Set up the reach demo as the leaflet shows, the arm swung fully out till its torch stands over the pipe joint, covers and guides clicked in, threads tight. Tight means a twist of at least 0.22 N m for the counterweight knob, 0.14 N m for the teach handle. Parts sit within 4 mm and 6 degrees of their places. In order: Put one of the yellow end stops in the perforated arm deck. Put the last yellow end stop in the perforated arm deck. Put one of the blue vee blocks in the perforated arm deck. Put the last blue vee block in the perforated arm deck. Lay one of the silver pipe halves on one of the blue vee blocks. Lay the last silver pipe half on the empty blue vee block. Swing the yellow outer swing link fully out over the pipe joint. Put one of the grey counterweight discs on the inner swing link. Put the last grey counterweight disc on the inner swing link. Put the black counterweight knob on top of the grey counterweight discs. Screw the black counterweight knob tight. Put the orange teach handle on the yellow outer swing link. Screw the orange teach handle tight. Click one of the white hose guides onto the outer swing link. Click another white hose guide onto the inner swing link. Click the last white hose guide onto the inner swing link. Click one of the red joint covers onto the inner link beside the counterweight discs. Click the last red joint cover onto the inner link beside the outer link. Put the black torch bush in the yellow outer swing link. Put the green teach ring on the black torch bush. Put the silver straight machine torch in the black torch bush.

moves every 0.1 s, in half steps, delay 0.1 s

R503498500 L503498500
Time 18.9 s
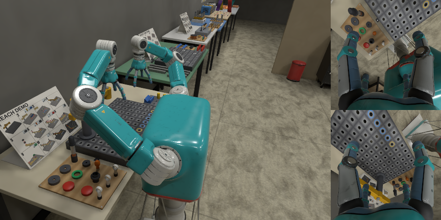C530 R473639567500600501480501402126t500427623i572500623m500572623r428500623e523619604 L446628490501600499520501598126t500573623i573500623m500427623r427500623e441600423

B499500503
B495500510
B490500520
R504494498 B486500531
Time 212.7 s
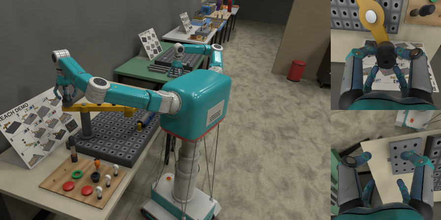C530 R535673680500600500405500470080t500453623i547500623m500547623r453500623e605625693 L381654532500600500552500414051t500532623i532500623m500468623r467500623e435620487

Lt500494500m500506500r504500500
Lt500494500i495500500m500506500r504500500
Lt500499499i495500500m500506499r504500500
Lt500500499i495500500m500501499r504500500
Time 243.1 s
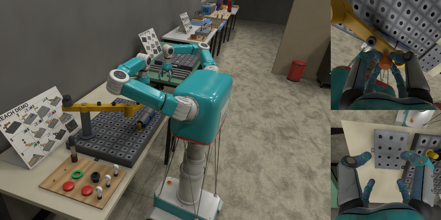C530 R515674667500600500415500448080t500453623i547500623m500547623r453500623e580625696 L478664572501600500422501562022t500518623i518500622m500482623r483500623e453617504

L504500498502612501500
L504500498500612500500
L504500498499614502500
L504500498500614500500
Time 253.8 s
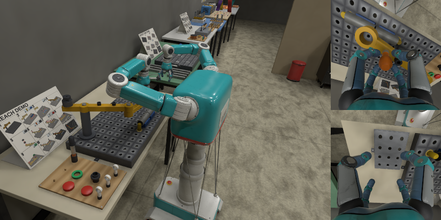C530 R515674667500600500415500448080t500453623i547500623m500547623r453500623e580625696 L478665572501600500585499448037t500525623i525500623m500475623r475500623e453620505

L500496500500392500500
L501496498500392500500
L501496498500394500500e509472494
L501496498498394499500
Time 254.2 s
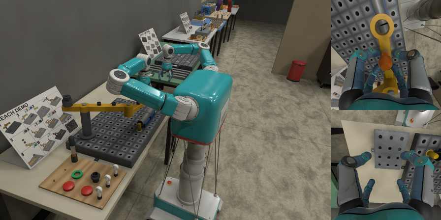C530 R515674667500600500415500448080t500453623i547500623m500547623r453500623e580625696 L478665572501600500597499525038t500525623i526500623m500474623r474500623e454615504

L503496500501392498500
L503496500501392498500
L501496498500394500500e512472496
L500496500498394499500
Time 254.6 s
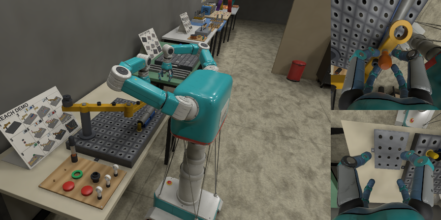C530 R515674667500600500415500448080t500453623i547500623m500547623r453500623e580625696 L479665572501600500551499586038t500525623i526500623m500474623r474500623e456610503

L503496500498392499500
L501496498500392500500
L503496500500394500500e514472498
L503496500500394500500
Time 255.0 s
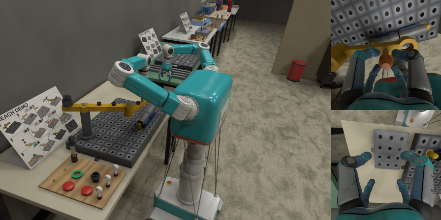C530 R515674667500600500415500448080t500453623i547500623m500547623r453500623e580625696 L478665572501600500474500597038t500525623i526500623m500474623r474500623e458605502

L502496501500392500500
L500496500500392500500
L501496498500392500500e519470501
L503496500501394498500
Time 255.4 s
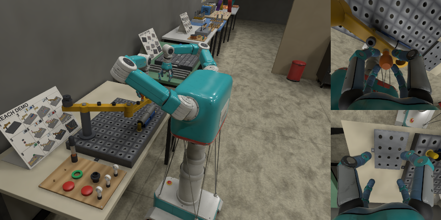C530 R515674667500600500415500448080t500453623i547500623m500547623r453500623e580625696 L478665572500600500413500549038t500525623i526500623m500474623r474500623e461599502

L503496500501394498500
L501498498500392497500
L501496498498392499500e524468505
L502496501498394499500
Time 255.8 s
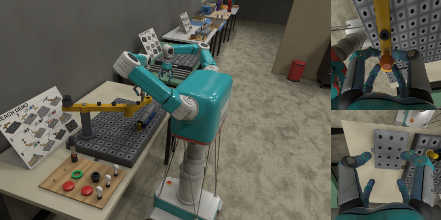C530 R515674667500600500415500448080t500453623i547500623m500547623r453500623e580625696 L479665572501600500404501472038t500525623i526500623m500474623r474500623e465593502

L503496500500418500500
L501496498500458500500
hold
hold
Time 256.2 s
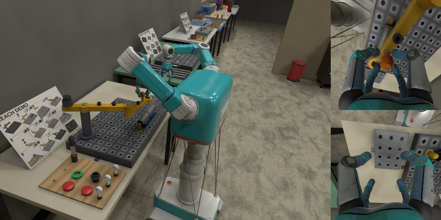C530 R515674667500600500415500448080t500453623i547500623m500547623r453500623e580625696 L479665572501600500435501424038t500525623i526500623m500474623r474500623e469588503

hold
Lt500495500i495500500m500504500r505500500
hold
Lt500495500i495500500m500504500r505500500
Lt500495500i495500500m500504500r505500500
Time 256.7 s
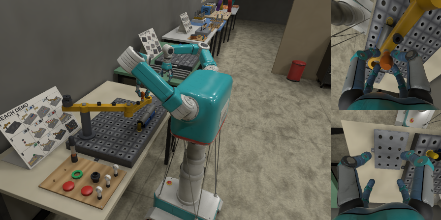C530 R515674667500600500415500448080t500453623i547500623m500547623r453500623e580625696 L478665572501600500435501424032t500522623i523500623m500477623r477500623e469588503

Lt500495500i495500500m500504500r505500500
Lt500501500i495500500m500504501r501500500
L503498500500524500500i494500499m500504500
L503498500500566500500t500499499i498500499m500501500r503500499
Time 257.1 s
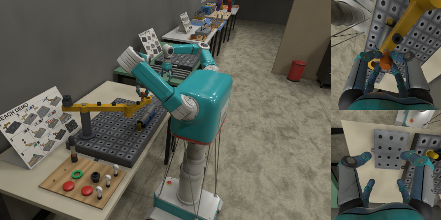C530 R515674667500600500415500448080t500453623i547500623m500547623r453500623e580625696 L478665572501600500435500424026t500520624i518500624m500481623r480500624e469588503

L501498498502596501500t500491497i492500496m500507496r512500495
L500498500502606501500t500486495i485500492m500514493r518500492
L502496501502608501500t500487495i484500492m500514493r518500492
L502496501499608502500r518500492e486522500
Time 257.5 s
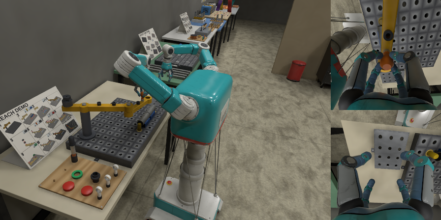C530 R515674667500600500415500448080t500453623i547500623m500547623r453500623e580625696 L478665572501600500403501475023t500519623i517500623m500483623r480500624e465594502

L502496501500608503500t500486493i482500490m500515492r519500490
L503496500502608501500t500485493i481500490m500517491r521500489
L503496500500608500500t500484492i479500488m500519490r523500488
L504496501500608500500
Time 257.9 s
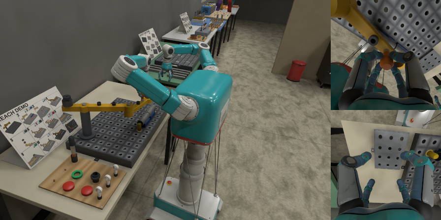C530 R515674667500600500415500448080t500453623i547500623m500547623r453500623e580625696 L478665572501600500415500552023t500519623i517500623m500483622r481500623e461599502

L504496501500608500500
L504496501500608500500e489520502
L506496502502608501500
L507496500502608501500
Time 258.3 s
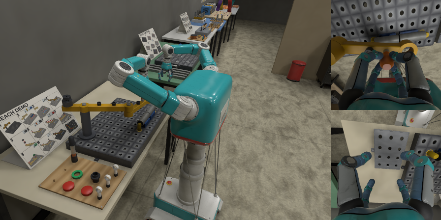C530 R515674667500600500415500448080t500453623i547500623m500547623r453500623e580625696 L478665572501600500478501597022t500519623i516500623m500483622r481500623e458605502

L507496500500608500500
L507494500500608500500
L507494500500608500500e492520504
L508496499502608501500
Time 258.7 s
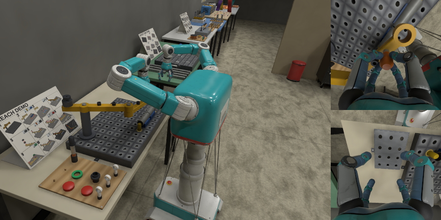C530 R515674667500600500415500448080t500453623i547500623m500547623r453500623e580625696 L478665572501600500554500584022t500519623i517500623m500483622r481500623e455611503

L507496497502608501500
L507494497500608500500
L507494497499608502500
L507496497499608502500e495514504
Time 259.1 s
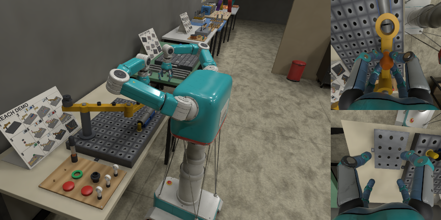C530 R515674667500600500415500448080t500453623i547500623m500547623r453500623e580625696 L478665572501600500598499520022t500519623i517500623m500483623r481500623e454616504

L505496496500608500500i479499488m501519490
L505494496500608500500i479499488m501519490r523499488
L505494496502608501500i479499488m501519490r523499488
L505496496502608501500t500484491i479499488m501519490r523499487
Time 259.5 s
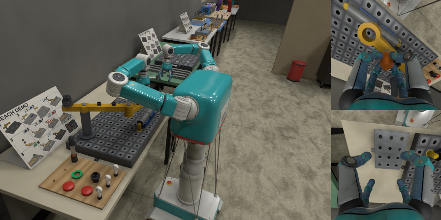C530 R515674667500600500415500448080t500453623i547500623m500547623r453500623e580625696 L478665572501600500583499444022t500518623i517500623m500483623r481500624e452620505

L503494495499608502500i479499488m502519490r523499487
L503494495499608502500i479499488m502519490r523499487
L502494497500584500500i479499488m502519490r523499488e497512500
L502494497500542500500i479499488m502519489r523499487
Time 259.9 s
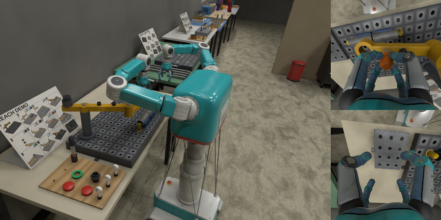C530 R515674667500600500415500448080t500453623i547500623m500547623r453500623e580625696 L478665572501600500518500402022t500518623i516500623m500483623r481500624e451625506

Li479499488m502519490r523499487
Li479499488m502519490r523499487
Li479499488m502519490r523499487
Lt500492497i489499495m501510496r512499495
L502496497t500501500i499500500m500501500r501500500
L502496497500476500500t500502500i501500500m500499500r499500500
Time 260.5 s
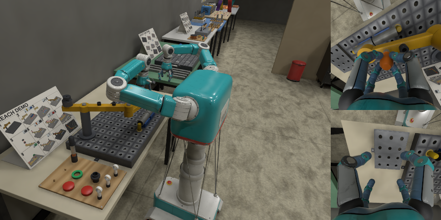C530 R515674667500600500415500448080t500453623i547500623m500547623r453500623e580625696 L478665572501600500500500400023t500518623i517500623m500483623r481500624e451626506

L502498497500434500500t500502500i503500500m500497500r498500500
L502498497500404500500t500503499i504500499m500497499r497500499
L501496498500394500500t500505499i508500499m500494499r494500499e505476493
L501496498498392499500t500504500i506500500m500494499r495500499
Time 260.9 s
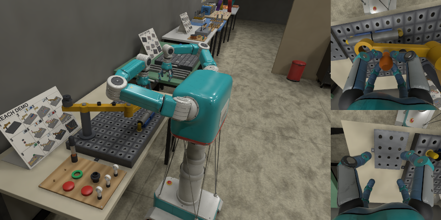C530 R515674667500600500415500448080t500453623i547500623m500547623r453500623e580625696 L479665572501600500540500408029t500521623i519500623m500479623r478500624e452624506

L501496498500392497500m500496500r497500500
L500496500501392498500
L501496498500392500500t500501500e507474493
L503496500500392500500
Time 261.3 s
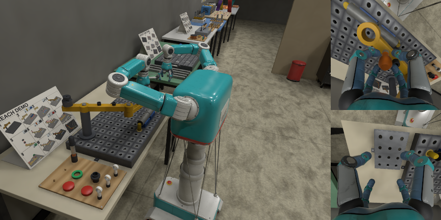C530 R515674667500600500415500448080t500453623i547500623m500547623r453500623e580625696 L478665572501600500593499464038t500525623i525500623m500474623r474500623e453619504

L503496500500392500500
L501496498500392500500
L501496498498394499500e510474497
L502496501501394498500
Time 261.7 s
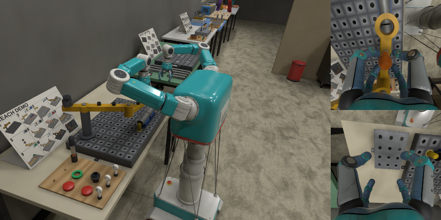C530 R515674667500600500415500448080t500453623i547500623m500547623r453500623e580625696 L478665572501600500591500542039t500526623i525500623m500474623r474500623e454614503

L502496501500392500500
L501496498500392500500
L501496498500392500500e512472496
L501496498501392498500
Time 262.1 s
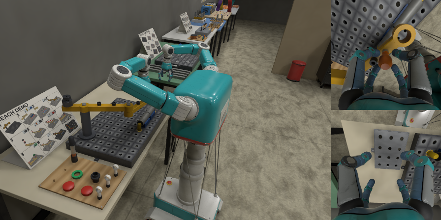C530 R515674667500600500415500448080t500453623i547500623m500547623r453500623e580625696 L478665572501600500533500594039t500526623i525500623m500474623r474500623e456609503

L503496500501394498500
L503496500498394499500
L503496500498392499500e516470502
L502496501500392500500
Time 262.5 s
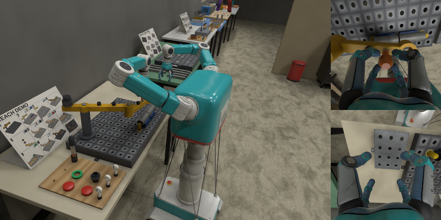C530 R515674667500600500415500448080t500453623i547500623m500547623r453500623e580625696 L478665572501600500456501590039t500526623i525500623m500474623r474500623e459604502

L501496498500392500500
L501496498500392500500
L501496498500394497500
L503496500500394497500e520470502
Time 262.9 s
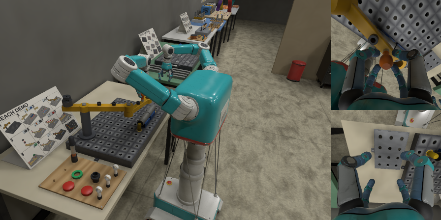C530 R515674667500600500415500448080t500453623i547500623m500547623r453500623e580625696 L478665572501600500405501531039t500526623i525500623m500474623r474500623e462598502

L501496498500392500500
L503496500500392500500
L503498500498394499500
L500498500498416499500
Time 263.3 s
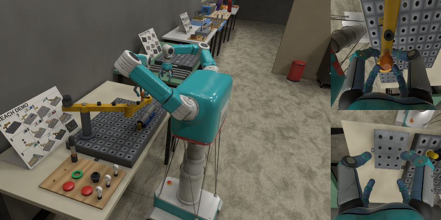C530 R515674667500600500415500448080t500453623i547500623m500547623r453500623e580625696 L479665572501600500411501454039t500526623i525500623m500474623r474500623e466592502

L500496500500458500500
hold
hold
hold
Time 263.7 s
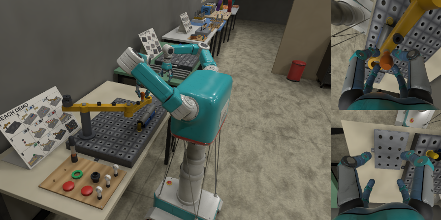C530 R515674667500600500415500448080t500453623i547500623m500547623r453500623e580625696 L478665572501600500435501424039t500526623i525500623m500474623r474500623e469589503

Lt500495500i495500500m500504501r505500500
hold
Lt500495500i495500500m500505500r506500500
Lt500495500i495500500m500506500r506500500
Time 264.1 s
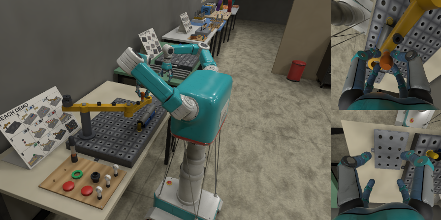C530 R515674667500600500415500448080t500453623i547500623m500547623r453500623e580625696 L478665572501600500435501424032t500522623i522500623m500477624r477500623e468589503

Lt500495500i495500500m500506500r506500500
Lt500501500i495500500m500506500r501500500
L503496500500524500500t500501500i499500500m500504500
L503498500500566500500t500493497i492500496m500509496r511500495
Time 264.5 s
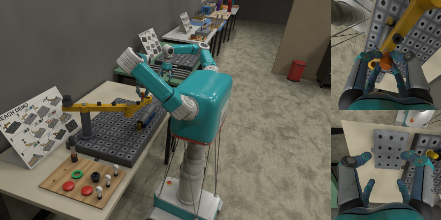C530 R515674667500600500415500448080t500453623i547500623m500547623r453500623e580625696 L478665572501600500433501425026t500520624i518500624m500482624r479500624e468589503

L501498498502596501500t500486494i485500492m500515492r519500491
L501496498500606503500
L500496500500608503500e483522500
L500496500500608500500
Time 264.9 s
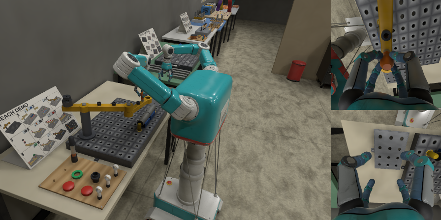C530 R515674667500600500415500448080t500453623i547500623m500547623r453500623e580625696 L479665572501600500401501485023t500519623i517500623m500484623r481500623e464594502

L502496501500608500500t500487494i485501493
L502496501502606501500i486501493r517501492
L502496501502608501500i486501493r517501492
L504496501502608501500t500486494i484501492m500515492r519501491
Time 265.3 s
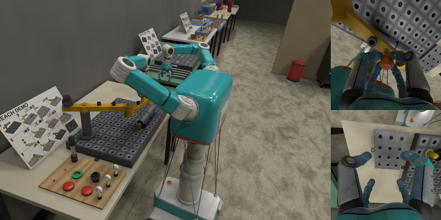C530 R515674667500600500415500448080t500453623i547500623m500547623r453500623e580625696 L478665572501600500420501560023t500519623i517500623m500484623r481500623e461600502

L504496501500608500500t500485492i482501490m500517490r521501489e489522502
L504496501500608500500t500483492i480501489m499519489r523501488
L506496499502608501500i480502489r522502488
L507494500502608501500t500484492i480502489r522502488
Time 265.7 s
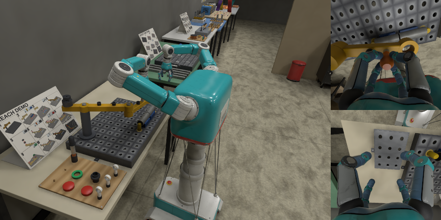C530 R515674667500600500415500448080t500453623i547500623m500547623r453500623e580625696 L478665572501600500487500599022t500519623i517500623m500484623r481500623e458606502

L507494500499608502500i480502489r522502488
L507494500499608502500i480502489r522502488e492518504
L507494500500608500500i480502489m499519489r522502488
L507496500502608501500i480502489m499519489r522502488
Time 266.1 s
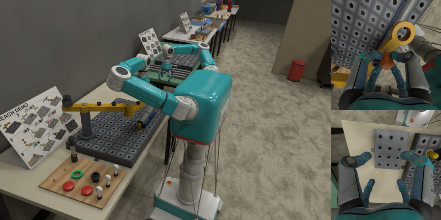C530 R515674667500600500415500448080t500453623i547500623m500547623r453500623e580625696 L478665572500600500562500578022t500519623i517500623m500484623r481500623e455611503

L508494499500608500500i480502489m499519489r522502488
L508494499500610500500i481503489m499519489r522503488e494520505
L507496497500610500500i480503489m499519490r522503488
L508494496502608501500t500483491i481503489m499519489r522503488
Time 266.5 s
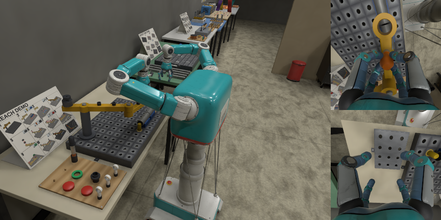C530 R515674667500600500415500448080t500453623i547500623m500547623r453500623e580625696 L478665572501600500599499510022t500519623i517500623m500484623r481500623e454616504

L507494497500608500500i480503489m499519489r522503488
L508494496499608502500i480503489m499519489r522503488e495518507
L506494495499608502500t500484492i480503489m499519489r522503488e496514502
L505494496500608500500i480503489m499519489r522503488e496516502
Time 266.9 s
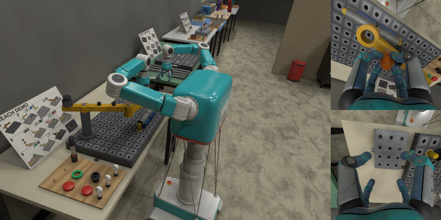C530 R515674667500600500415500448080t500453623i547500623m500547623r453500623e580625696 L478665572501600500577500436022t500519623i517500623m500483623r481500623e452621505

L503494495500608500500i480503489m499519489r522503488
L503494495502608501500i481504489m499519489r522504488
L503494495500586503500i480504489m499519489r522504488
L503494495499542502500i481504489m499519490r522504488
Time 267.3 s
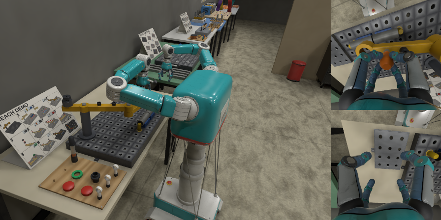C530 R515674667500600500415500448080t500453623i547500623m500547623r453500623e580625696 L478665572501600500510500400022t500519623i517500623m500483623r481500623e451625506

Li481504489m499519490r522504488
Li481504490m499519490r522504488
L502494497500500500500i481504490m499519490r522504488
Li481504490m499519490r522504488
Li481504490m499518490r522504488
Lt500492496i490502495m499510495r512502495
L502496497t500499500i499500500m500501500r501500500
L502496497500476500500t500502500i501500500m500499500r499500500
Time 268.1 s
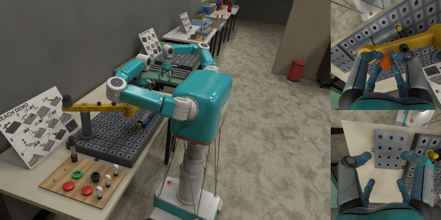C530 R515674667500600500415500448080t500453623i547500623m500547623r453500623e580625696 L478665572501600500499500400023t500519623i517500623m500483623r481500624e451627507

L501496496500434500500t500503500i503500500m500497500r498500500
L502498497498404499500t500504499i504500499m500497499r497500499e504474491
L502496497498394499500t500505499i507500499m500493499r495500499
L501496498500392500500t500503500i506500500m500493499
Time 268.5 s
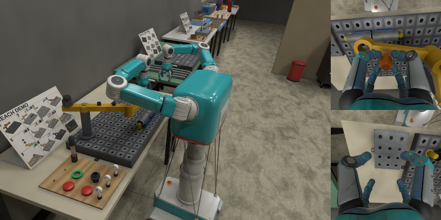C530 R515674667500600500415500448080t500453623i547500623m500547623r453500623e580625696 L478665572501600500548499412031t500523623i520500623m500479623r478500623e452624506

L501496498500392500500m500495500
L503496500501392498500m500498500
L503496500501392498500
L503496500500392500500
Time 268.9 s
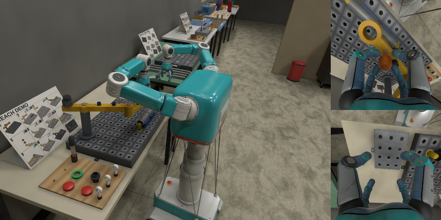C530 R515674667500600500415500448080t500453623i547500623m500547623r453500623e580625696 L479665572501600500596499473039t500525623i525500623m500474623r474500623e453619504

L500496500498392499500e508472496
L500496500500392500500
L501496498500392500500
L503498500501394498500
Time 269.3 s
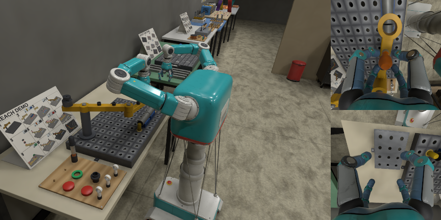C530 R515674667500600500415500448080t500453623i547500623m500547623r453500623e580625696 L478665572501600500586500551039t500525623i525500623m500474623r474500623e454614504

L503496500501394498500
L501496498498392499500e512472496
L501496498498392499500
L503496500500392500500
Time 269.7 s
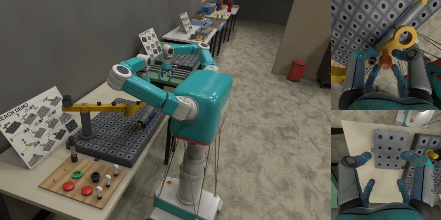C530 R515674667500600500415500448080t500453623i547500623m500547623r453500623e580625696 L478665572501600500524500597039t500525623i525500623m500474623r474500623e456610503

L503496500500392500500
L501496498500392500500
L500496500500394500500e516470499
L502496501500394500500
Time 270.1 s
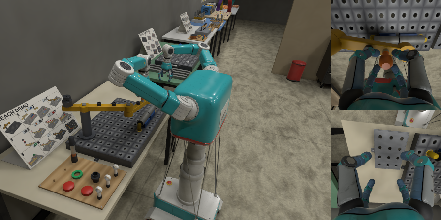C530 R515674667500600500415500448080t500453623i547500623m500547623r453500623e580625696 L478665572501600500447500585039t500525623i525500623m500474623r474500623e458605502

L503496500498392499500
L501496498500392497500
L501496498501392498500
L501496498500416500500
